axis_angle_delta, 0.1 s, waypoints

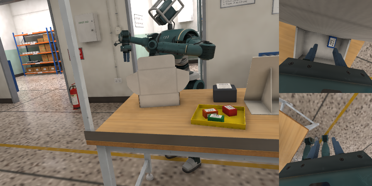R 345 -198 231, 8 1 -100, 5 -100 -1, 41. L 408 319 148, 15 21 -97, 81 -59 0, 51. Base. Camera 1025 1264 414, -44 -85 -28, -87 49 -11

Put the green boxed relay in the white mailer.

right position: 0.0 0.0 0.0
left position: -3.8 2.8 2.7; rotation: -0.02 1.00 -0.06 0.4; gripper: 5.5
base: 0.0 0.0 0.0
